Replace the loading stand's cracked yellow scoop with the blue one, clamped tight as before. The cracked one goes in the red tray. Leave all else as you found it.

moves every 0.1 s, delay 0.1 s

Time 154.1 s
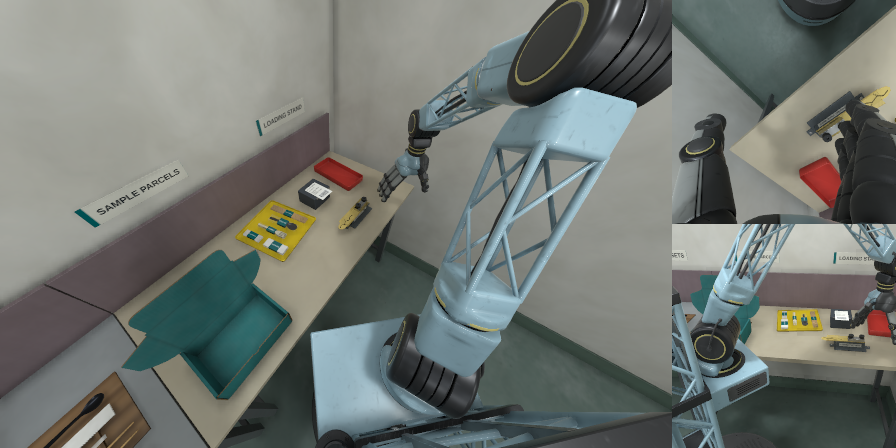C551 R566653418500600500401500484152t500408676i530590678m500590678r470590678e569518323

hold
Ri500503499r500503499
Ri500513494r500513494
Ri500520490r500520490
Ri500528483r500528483
Ri500522485r500522485
Ri500512490r500512490
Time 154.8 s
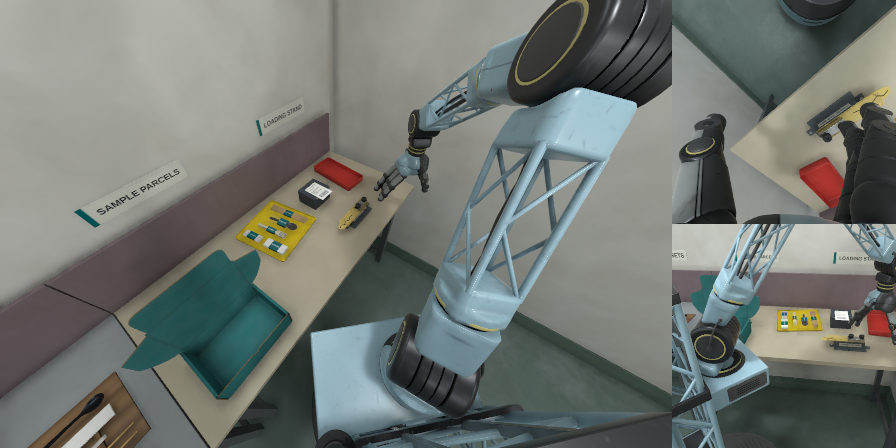C551 R566653418500600500401500484152t500408676i530610669m500590678r470610669e569518323

Ri500506494r500506494
Ri500504496r500504496
Ri500505495r500505495
R496501501500506500500t500504500m500497500
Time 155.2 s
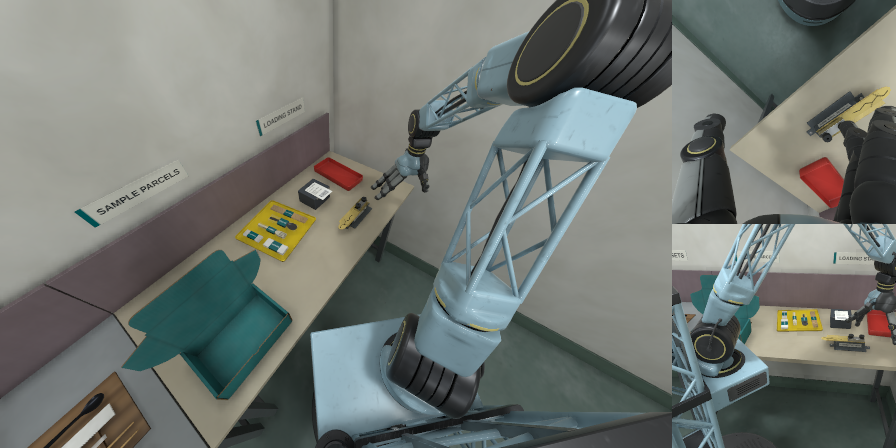C551 R566654418500600500401500484152t500407676i530619662m500590678r470619662e569518323

R490502503501515500500t500507500m500493500
R486503505501526500500t500510500m500490500
R485503506501536500500t500511500m500490500
R485504506501542500500t500510499m500490499
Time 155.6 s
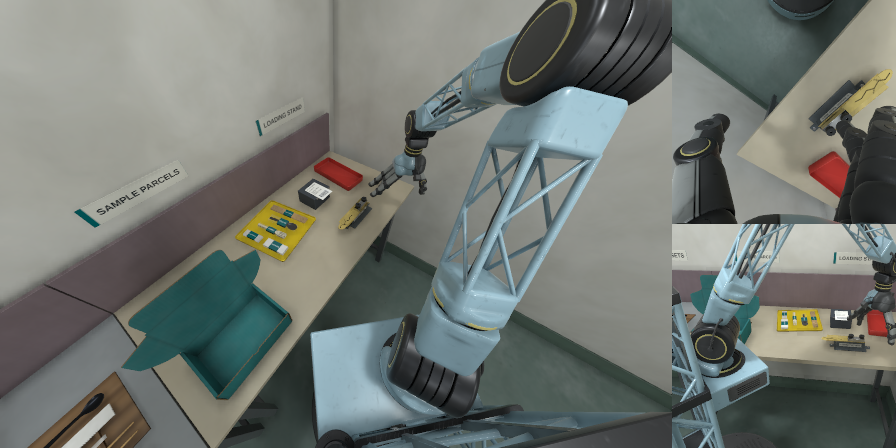C551 R563654419500600500400500504145t500414676i530619662m500583679r470619662e566518325

R485504505502543500500t500508499m500490499
R485503505502543499500t500506499m500489499
R486503505501542499500t500506500m500489500
R486503505501542499500t500507500m500489500
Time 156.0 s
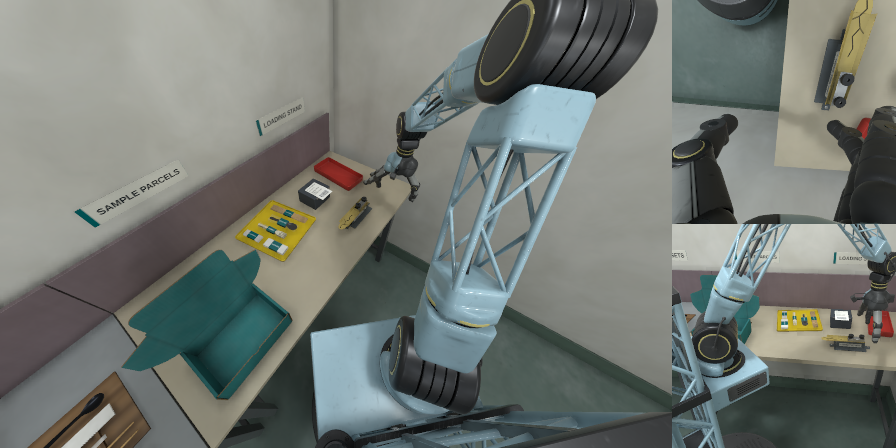C551 R557656422502600502420500561121t500425676i530619662m500570678r470619662e558517327

R486504505501542499500t500508500m500489500
R486503505501542499500t500508500m500489500
R485504505500542499500t500509500m500489500
R486503506500542498500t500509500m500488500
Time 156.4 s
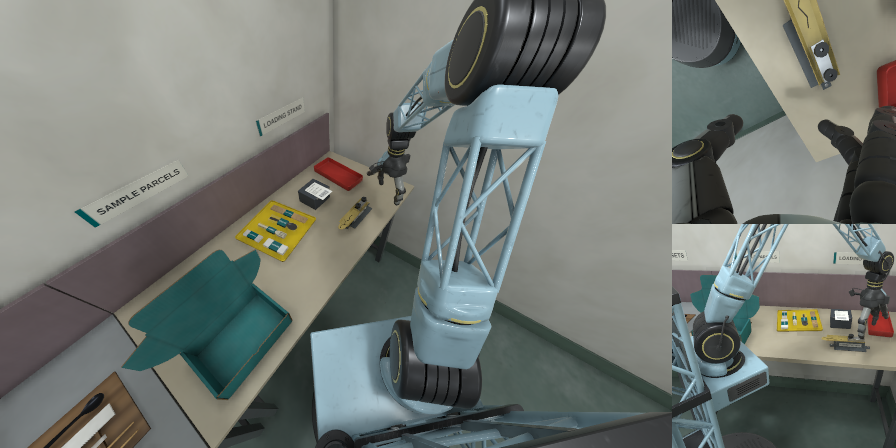C551 R552657424505600501469500595101t500432676i530619662m500557678r470619662e549518330

R485503506500543498500t500509500m500488500
R485504506500544498500t500509500m500488500
R485504506499544499500t500509500m500488500
R485504506499545499500t500509500m500488500
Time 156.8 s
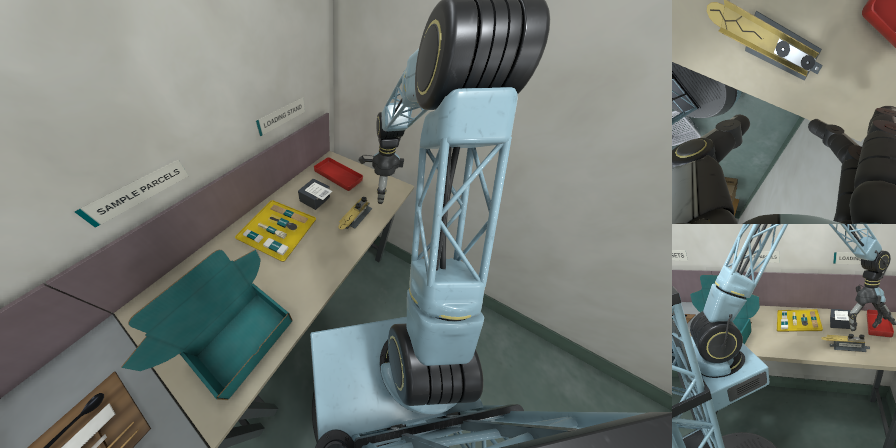C551 R546659426507600498531500595078t500442676i530619662m500543678r470619662e539521334

R485504506499545499500t500509500m500489500
R485504506498545499500t500510500m500496500
R486503507498545499500t500512500m500496500
R486504506498546499500t500512500
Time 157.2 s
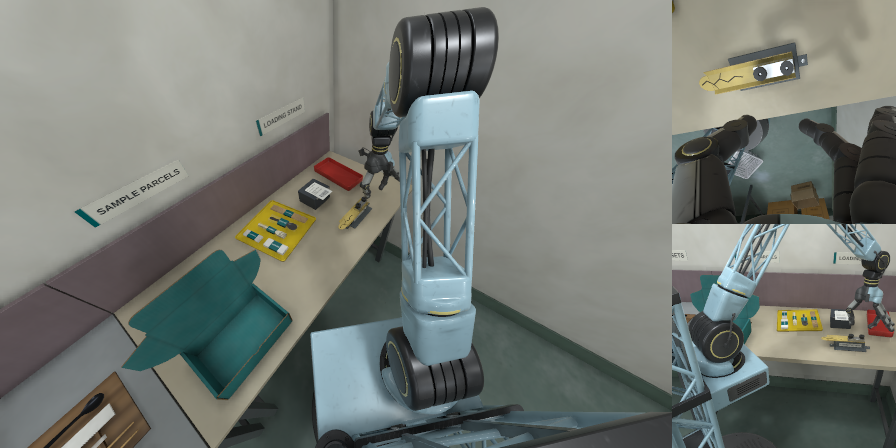C551 R539660429505600492582500557055t500452676i530619662m500530678r470619662e531525339

R485504506498546500500t500512500
R486504506498546500500t500505500m500498500
R487504506498545501500t500511497i500503497m500483495r500503497
R486504505498545501500t500502500i500505495m500500501r500505495
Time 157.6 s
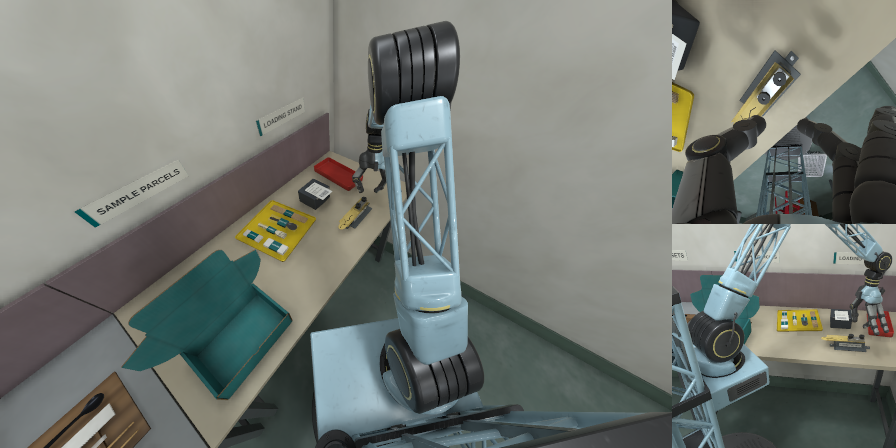C551 R533662431499599487600500494041t500464676i530619662m500528678r470619662e523529343

R486503505498546501500t500504500i500506495m500504501r500506495
R485504506499545501500i500505496r500505496
R486504506499537501500i500505496r500505496
R486504505499527501500i500503497m500501500r500503497
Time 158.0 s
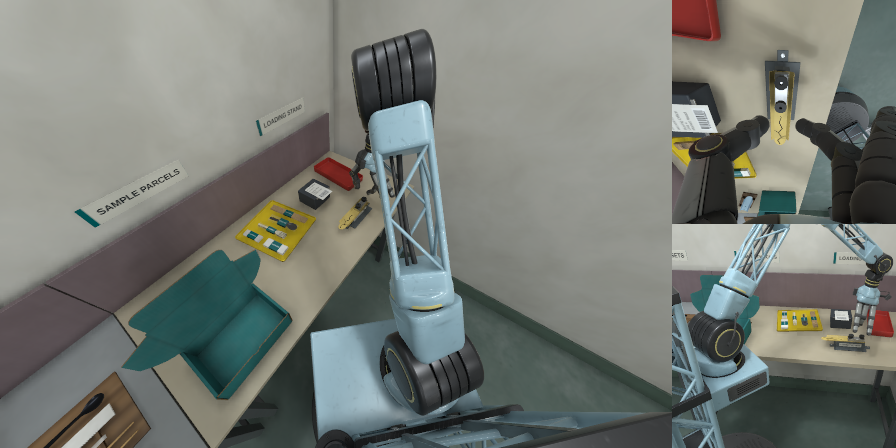C551 R527664433490599489576500435036t500468676i530622660m500527678r470622660e518532345

R491502503500515501500
hold
Ri500504496r500504496
R500500500500500500500i500504496
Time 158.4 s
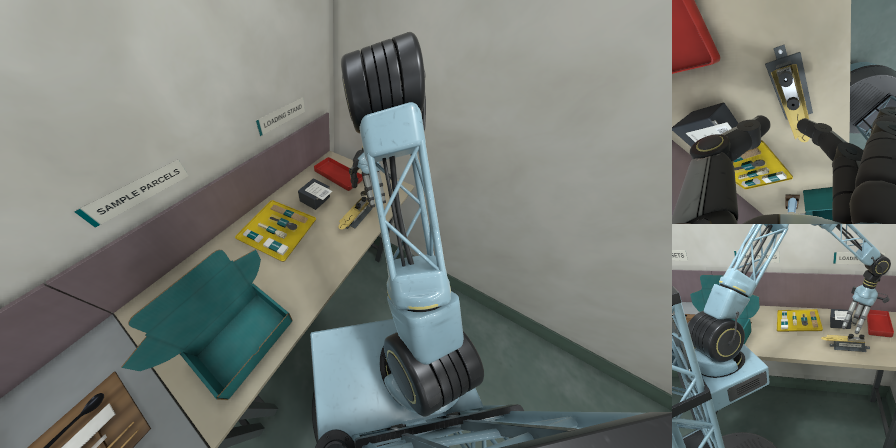C551 R523665435487599491556500417036t500469676i530622660m500528678r470622660e515533345

hold
hold
Ri500503497
hold
hold
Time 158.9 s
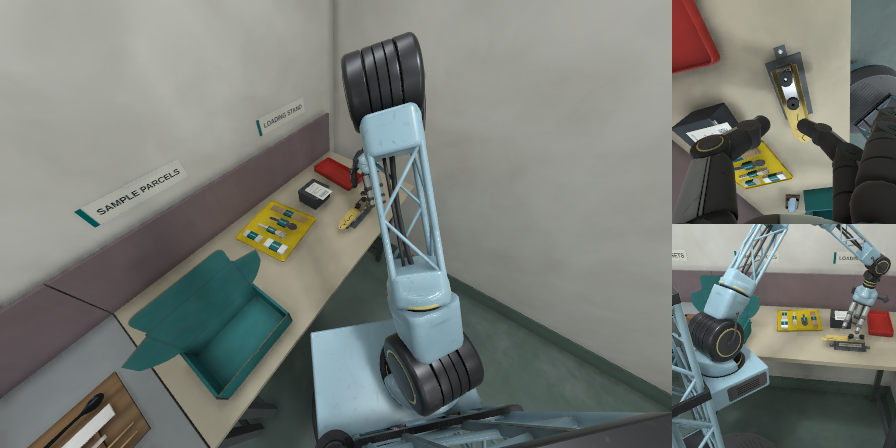C551 R523665435487599491556500417036t500469676i530621660m500528678r470622660e515533345

R507508504501500498500
R513517508502500496500i500503497
R517526511504500493500
R517528511506500492500
R512527507506500492500i500503497
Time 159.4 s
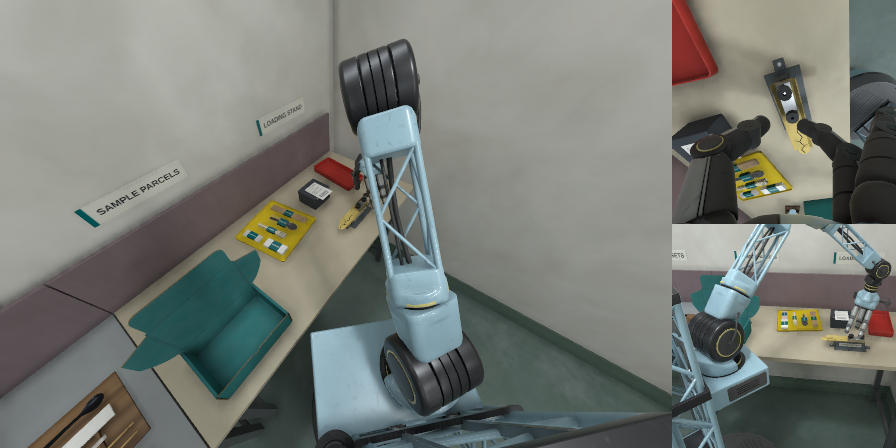C551 R527671437492599494556500417036t500469676i530620661m500528678r470622660e514536347

R507525504504500494500
R502520501i500503497
R501514500i500503497
R501507500i500503497
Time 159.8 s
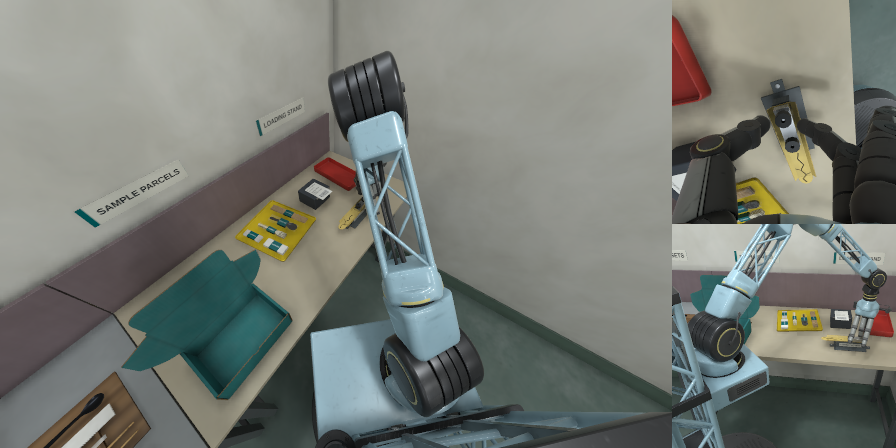C551 R531681440500600499556500417036t500469676i530619662m500528678r470622660e510540351

Ri500507494
hold
R500500500
Rt500501500i500503497m500499500r500503497
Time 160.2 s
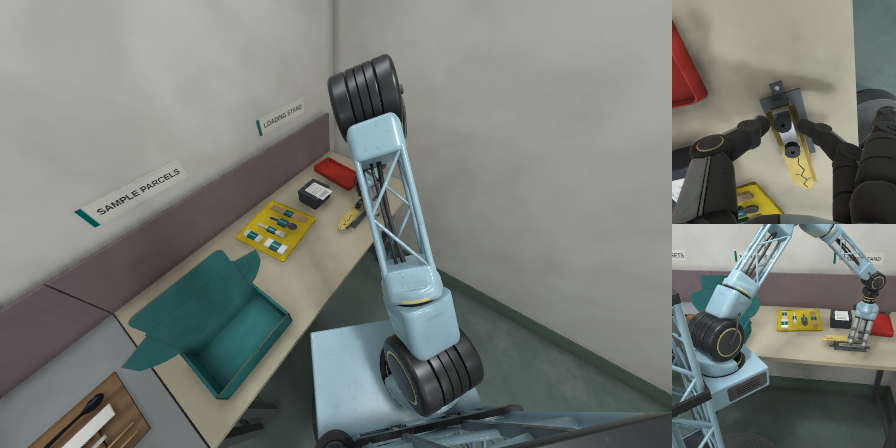C551 R531683440500600500556500417036t500469676i530622660m500528678r470622660e510541352

R499500500t500505500m500495500
R498500500
R498500499500499500500t500505500m500495500
R499500499500498500500t500505500m500495500
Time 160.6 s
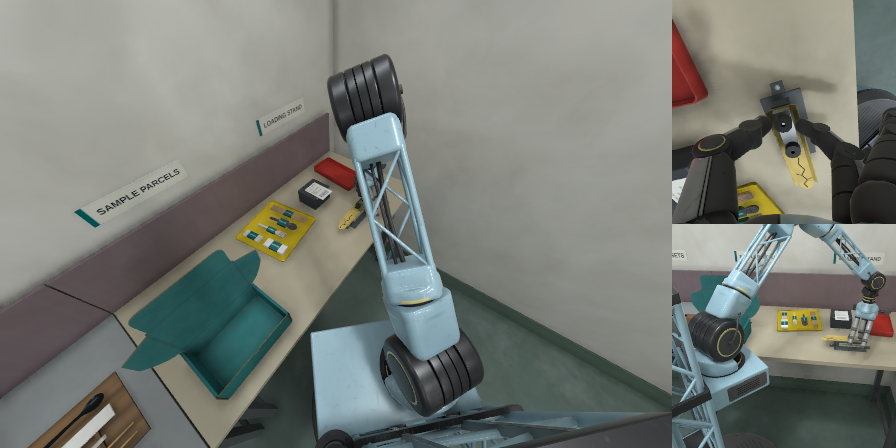C551 R531683440500600500556500417030t500472676i530624657m500525678r470621660e510541352

R500499500500496500500t500504500m500495500
R500499500500493500500t500504500m500495500
R500500500500485500500t500505500m500499500
R500500500501475500500t500502499i500499501m500495498r500503497
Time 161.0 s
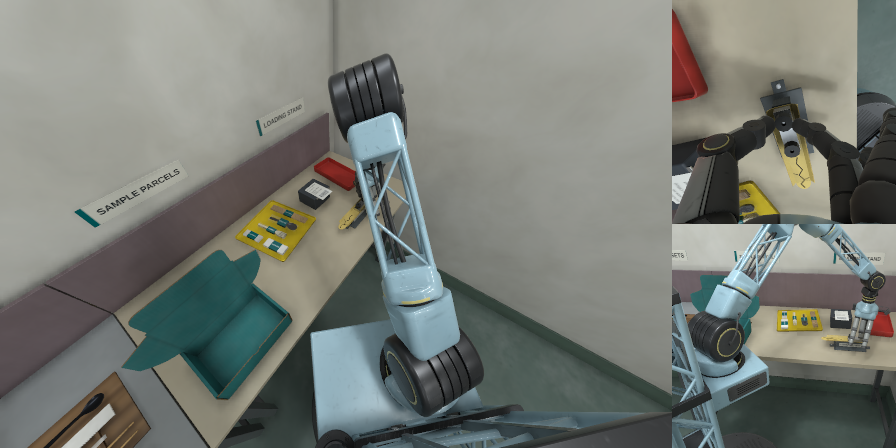C551 R530683440500600500561500421021t500476676i530625657m500521678r470621660e510541351

R500500500501463500500t500506498i500493506m500489496r500499500
R501500500500454500500t500508497m500484494r500495504
R500500500500450500500t500508497i500492506r500493505e526494502
R500499500500449500500t500509497i500492506r500494504
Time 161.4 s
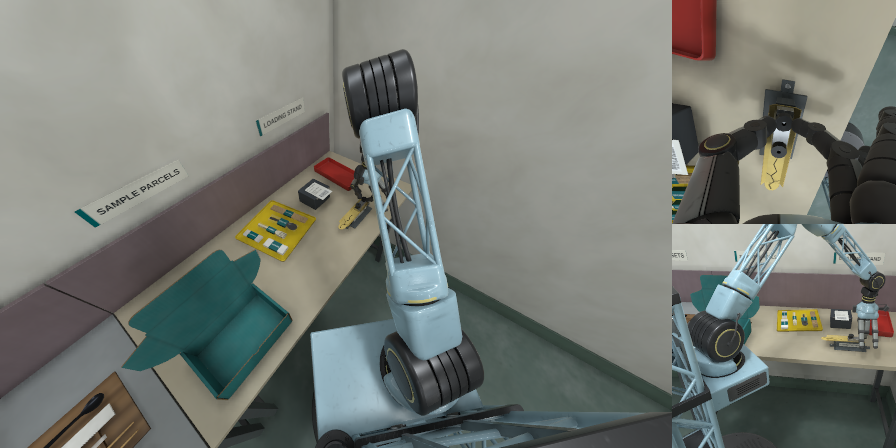C551 R531683440500600500591500459019t500477676i530620661m500520678r470616664e517539352

R500499500501449500500i500492506r500497502
R499500500501449500500i500492505r500499500
R499499500500449500500i500492505m500485495
R499499500500449500500i500492505
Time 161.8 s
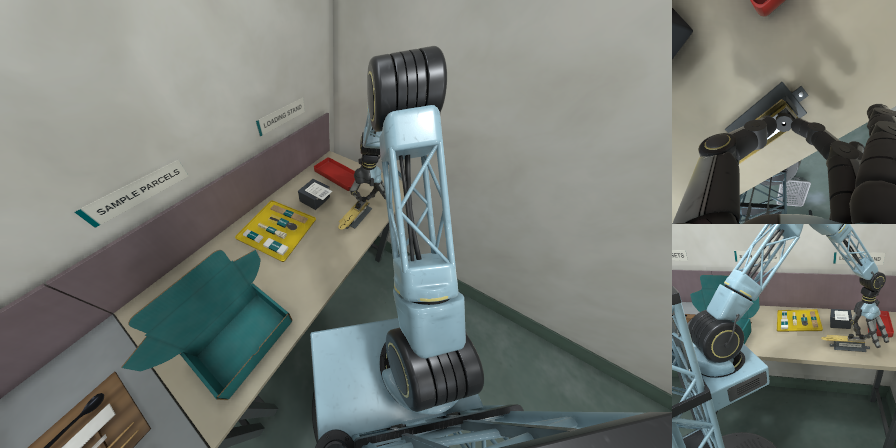C551 R531683440500600500595500530018t500478675i530611668m500520678r470606672e527537352

R499500500500449500500i500492505
R499499499500449500500i500492505m500484494
R499500500500449500500
R499499499500449500500
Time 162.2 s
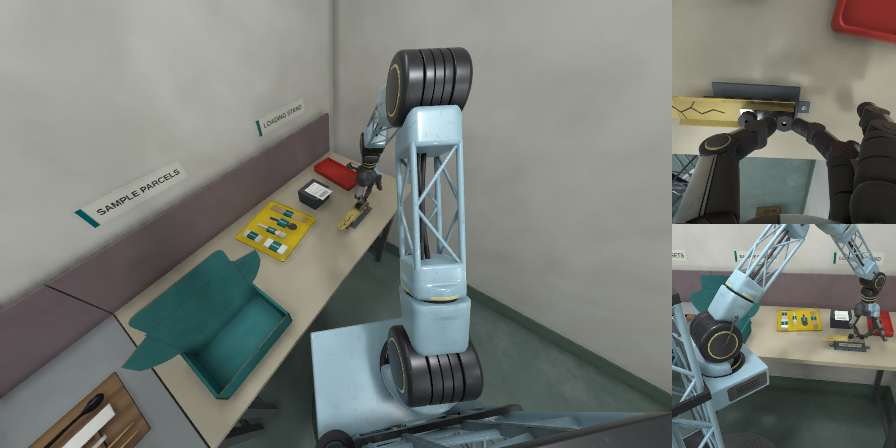C551 R531683440500600500550500587018t500478675i530601674m500520678r470602674e536537353

R499499499500449500500e528502501
R499500499500448500500
R500500499500448501500
R499500499500449500500
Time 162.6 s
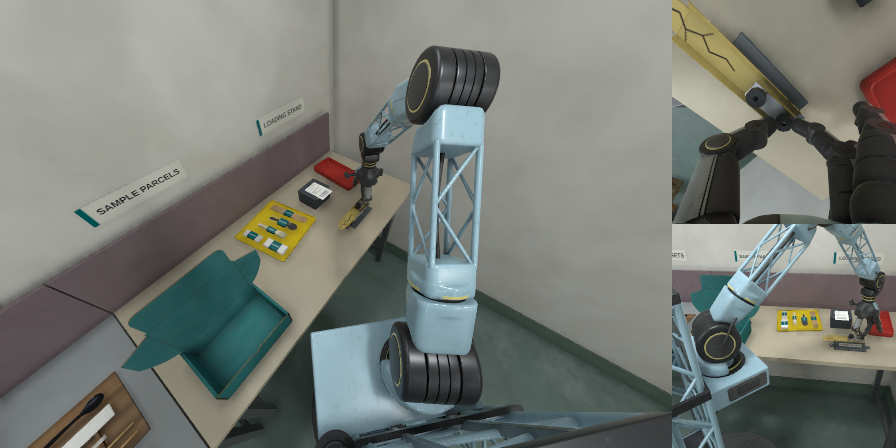C551 R531683440501600500479500598018t500479675i530598675m500520678r470602674e547537353

R499500499500449500500
R499500499500449500500
R500500498500449500500
R500500498500449500500
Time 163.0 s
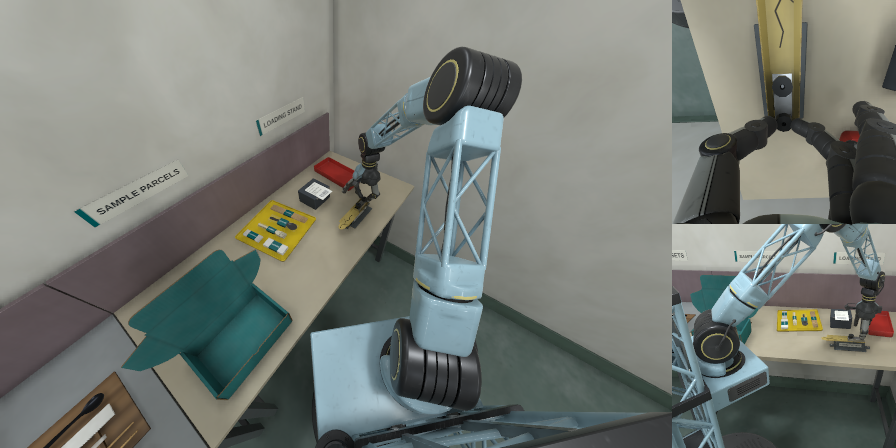C551 R531683440500600500418500558018t500478675i530598675m500520678r470602674e556539354

R500500498499449500500
R500500498499449500500
R500500498500449500500
R500500498500450500500
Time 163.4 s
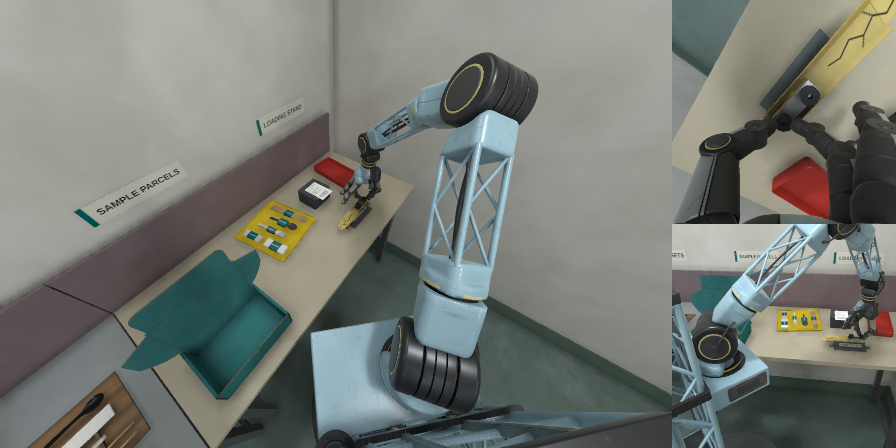C551 R530683440500600500401500488018t500478675i530598675m500519678r470602674e566542355

R500500498500451500500
R501500499500451500500
R501501499500451500500
R501501499500451500500e525515503
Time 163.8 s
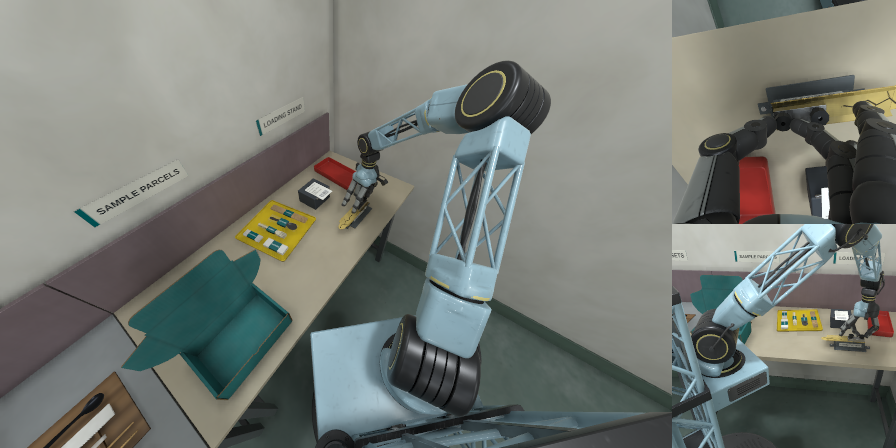C551 R530682440500600500433500426017t500478676i530598675m500519678r470602674e575546356

R501500499500451500500
R501500499500459500500
R500501500500477500500
hold
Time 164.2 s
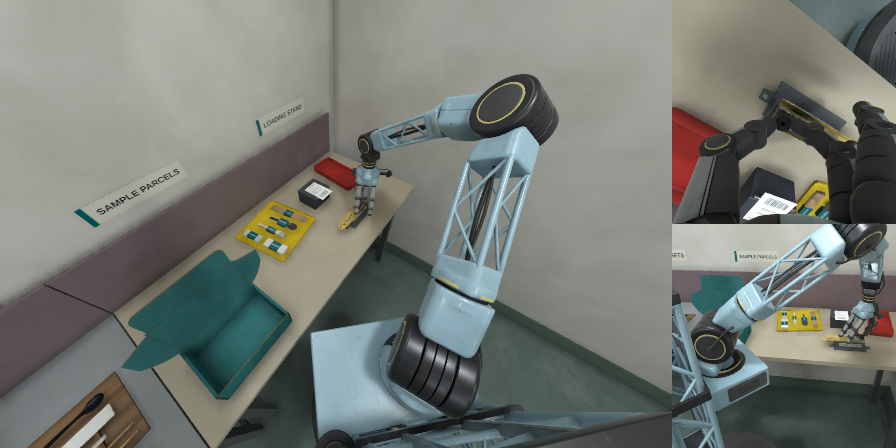C551 R530683440500600500494500400017t500478676i530598675m500519678r470602674e584551357

R500500499500499500500
hold
hold
R500500500499504500500t500505498m500492497r500504498
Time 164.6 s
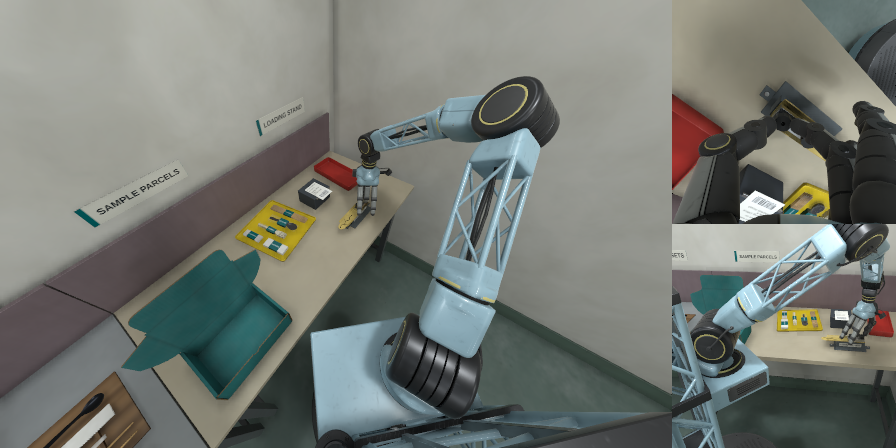C551 R530682440500600500501501400017t500478676i530598675m500518678r470602674e585552357

R500499500499508500500t500501500m500499500r500501500
R500498500500517500500t500499500m500501500
R500498500500527500500
R500499500500538500500t500499500m500501500
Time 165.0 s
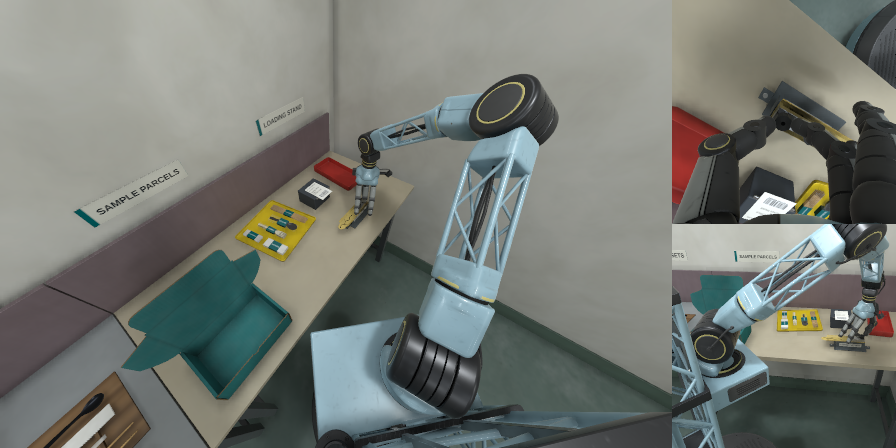C551 R530682440500600500483500401020t500476676i530598675m500520678r470602674e583551357

R500500500500546500500t500499500m500501500e482489499
R500499500500549500500t500495500i500505497m500505500r500505497
R500500500499550500500t500494500i500514491m500507500r500509494
R499500500499550500500t500496500i500520487m500506500r500515490
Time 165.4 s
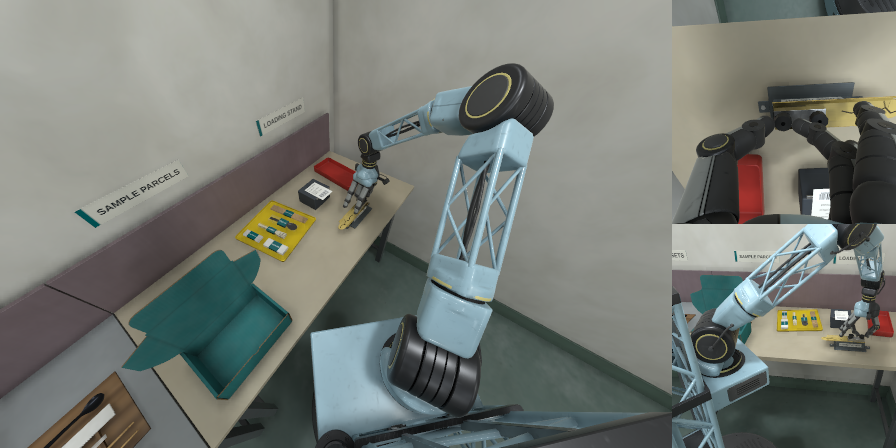C551 R530682440500600500427500432025t500474676i530600674m500522678r470603674e576546356

R499499500500550500500m500503500r500511492
R500499500500550500500i500513490r500516488
R500499500500550500500i500508493r500511491
R500500500500550500500r500510492
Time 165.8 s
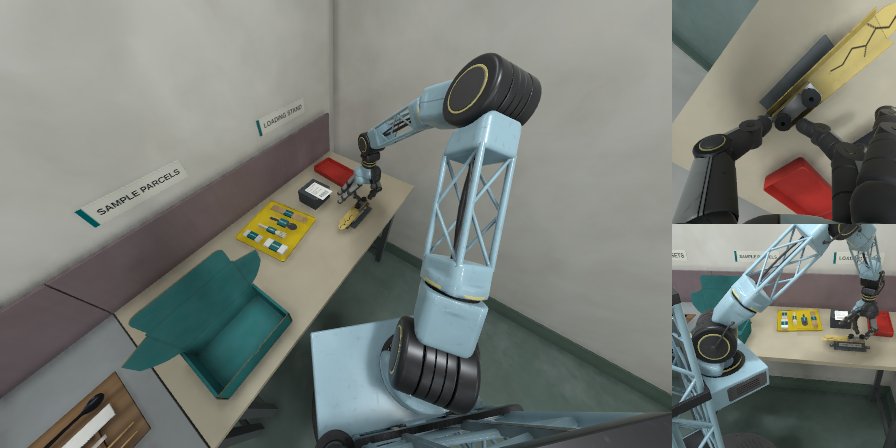C551 R530682440500600500400500497032t500471676i530620661m500527678r470615665e566542355

R500500500500550500500i500503497r500505496
R500500500500551500500r500505496
R500500500499552500500r500504496
R500499499499552500500
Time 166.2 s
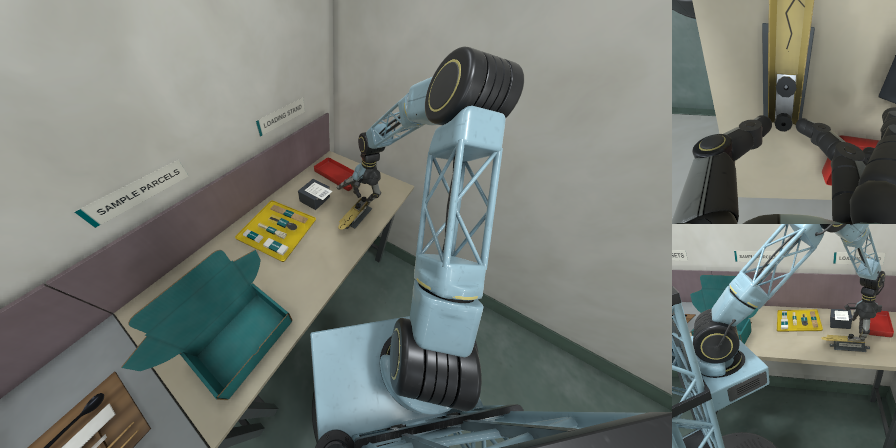C551 R530682440500600500424500565032t500471676i530624657m500527678r470622660e556539354

R500499499500552500500r500503497e479496498
R500500499500552500500r500505496
R500501500500552500500
R500500500500552500500r500503497
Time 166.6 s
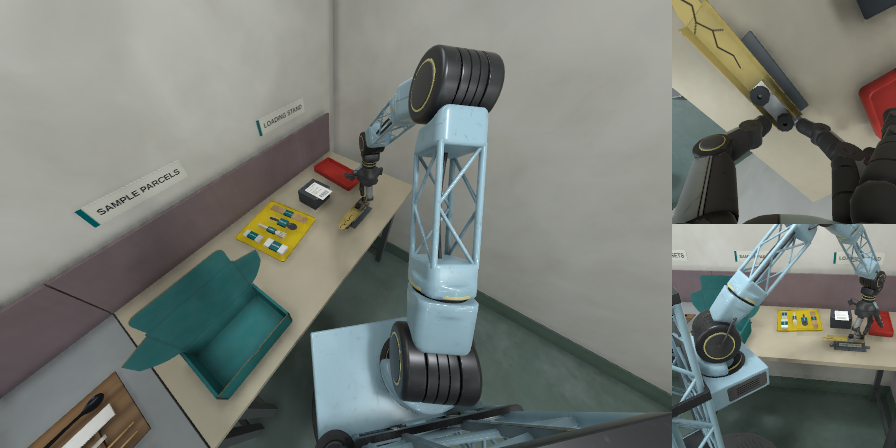C551 R530682440500600500489500599032t500471676i530624657m500527678r470623658e547537353

R499500500500552500500
R500500500500552500500
R499501500500551500500
R499502500500551500500
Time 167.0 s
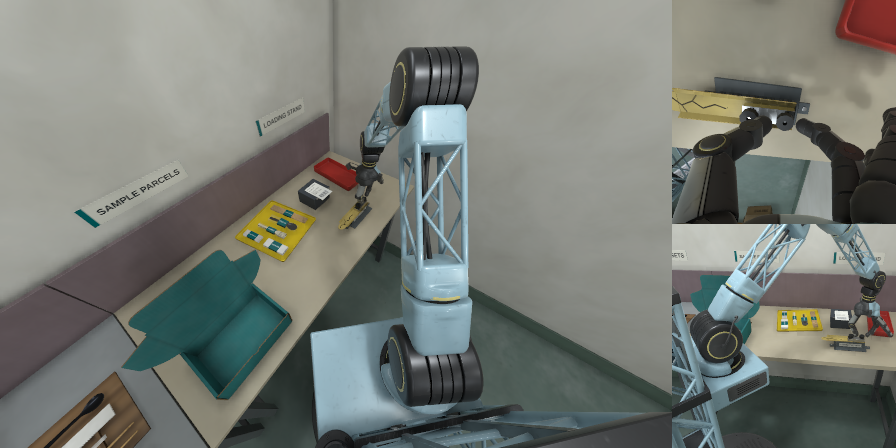C551 R530682440500600500560500580031t500472676i530624657m500527678r470625657e537536352

R499502499500552500500
R500503499499552500500
R500503500499552500500
R500503500500552500500
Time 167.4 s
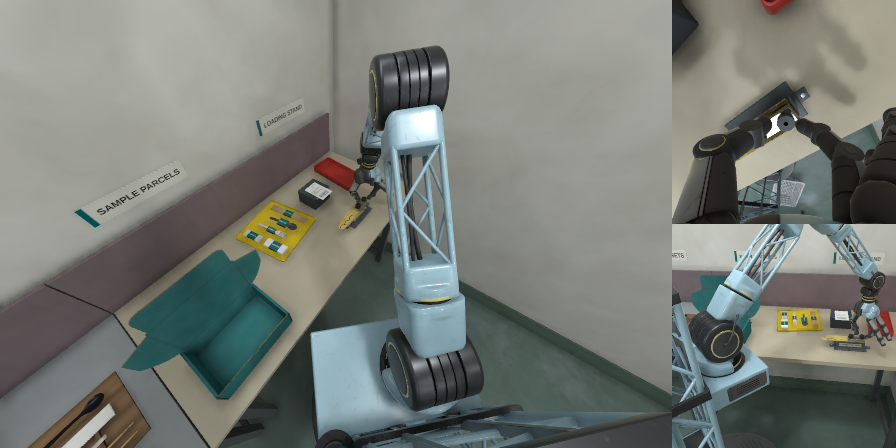C551 R530683439500600500598500518032t500471676i530624657m500527678r470625657e527537352

R500502500500552500500
R500501500500546500500
R500501501500527500500
hold
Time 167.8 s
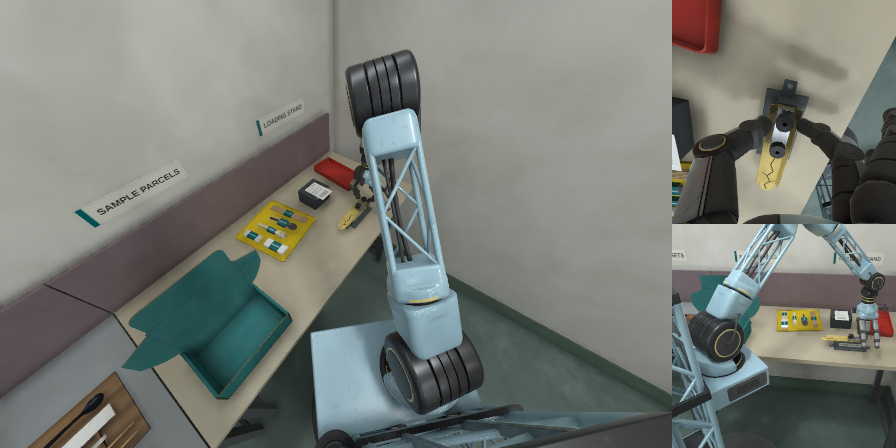C551 R530684440500600500587500452032t500471676i530624657m500527678r470625657e517539352

hold
R501500499t500501500m500499500
R501500500t500504500m500496500
R501500500500499500500t500505500m500495500
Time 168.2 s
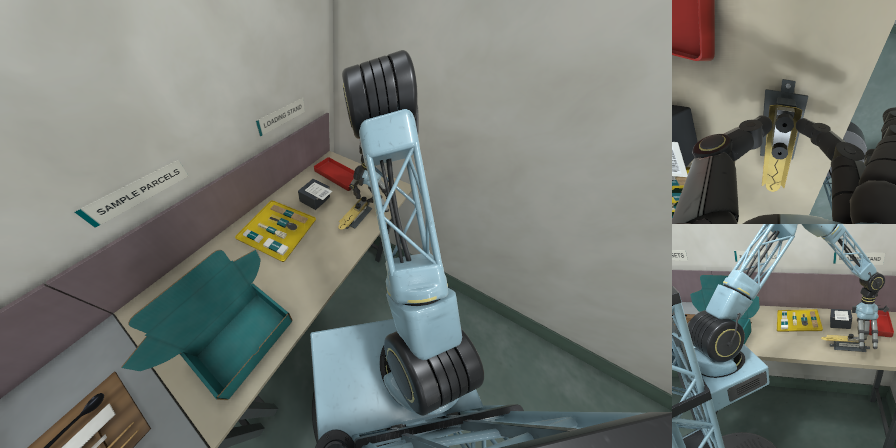C551 R530684440500600500586500450031t500472676i530624657m500526678r470625657e516540352

R500500500500498500500t500505500m500495500
R500500500500496500500t500505500m500495500
R500499500500493500500t500501500m500499500
R500500500500485500500t500503499i500499502m500494498r500498502
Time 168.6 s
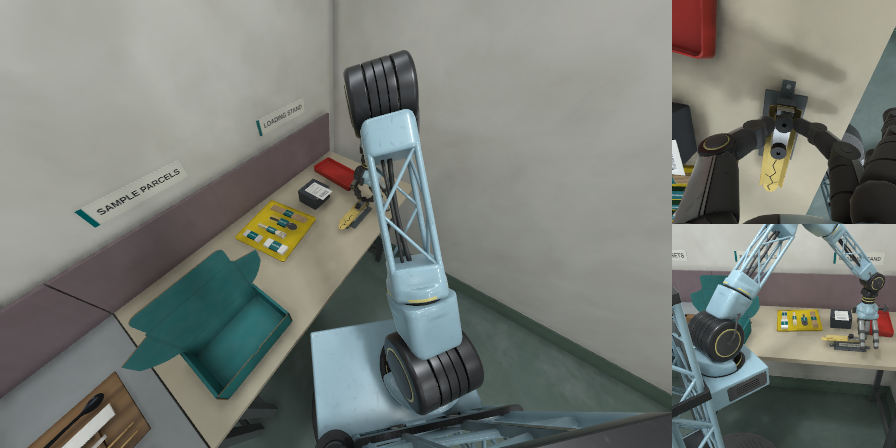C551 R530684440500600500588500453023t500476676i530624657m500522679r470625657e516540352

R500500500500475500500t500506498i500496504m500489496r500493506
R501500500500463500500t500508497i500493506m500485495e521496501
R500499500501454500500t500508497i500493506m500485495r500492506
R500499500501450500500t500509497i500492506m500485495r500492506
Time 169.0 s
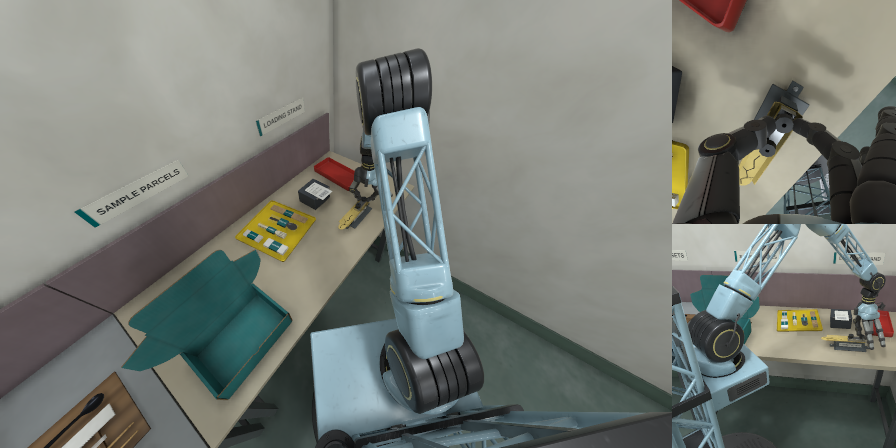C551 R531684439500600500600500493019t500478675i530620661m500520678r470619662e521539352

R499499500500449500500i500492506r500492506
R499499500500449500500i500492506r500492505
R499499500500449500500i500492505r500492505
R499499500500449500500i500492505r500492505
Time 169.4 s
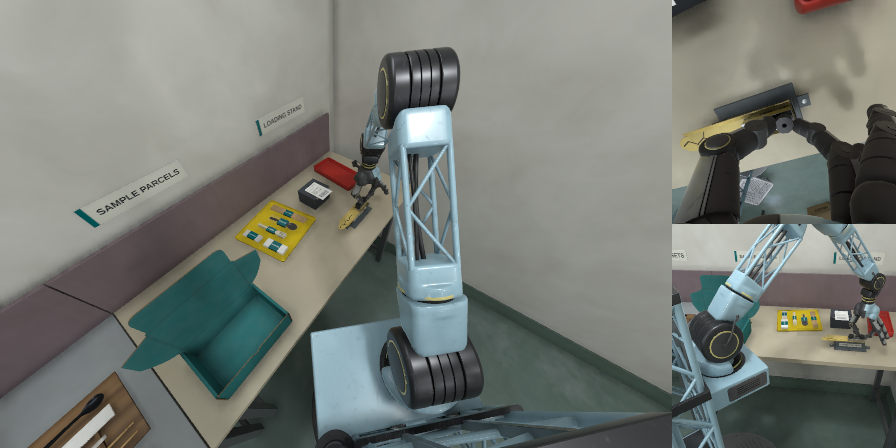C551 R531684440500600500579500562019t500478675i530611668m500521678r470609669e531537353

R499499500500449500500i500493504r500492505
R499499500500449500500i500492504r500492505
R499499500500449500500
R499499500500449501500i500494503
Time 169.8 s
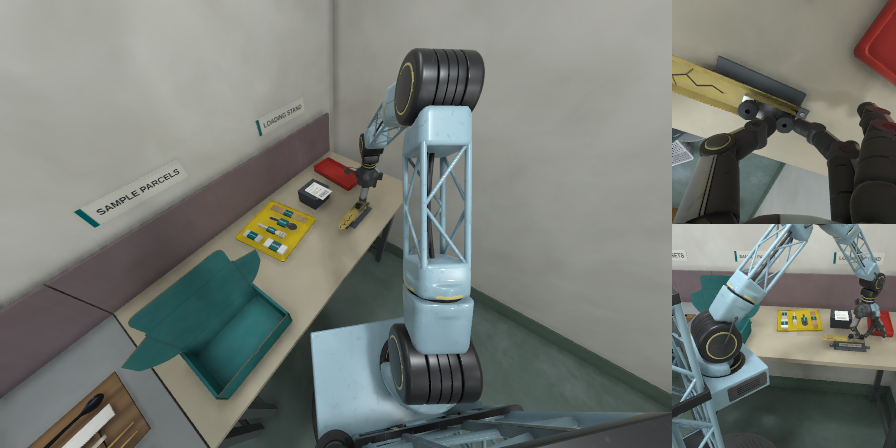C551 R531684440501600500517500599019t500478675i530601673m500521678r470600674e540537354

R499499499500449501500i500495502r500499500e529503502
R499499499500449500500
R498499499500449500500
R498499499500448500500i500499501r500498501
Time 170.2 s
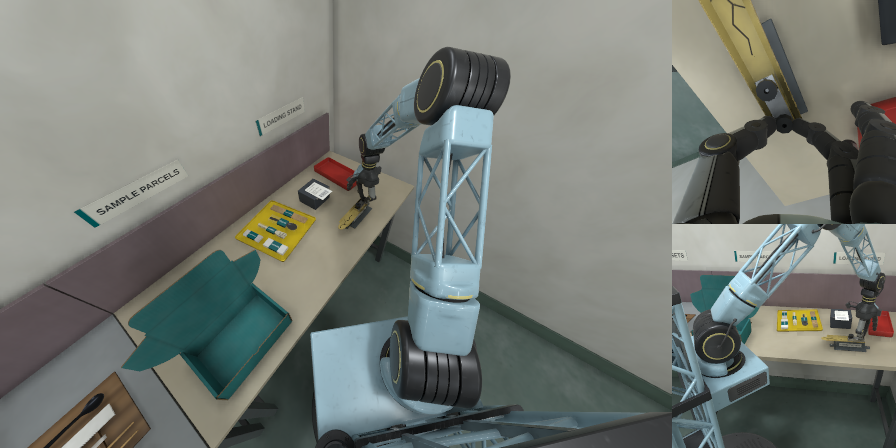C551 R531684440500600500447500585019t500478675i530595676m500521678r470598675e550538354

R499499499500448500500
R499499499500449500500
R499499499500449500500
R499499498500449500500
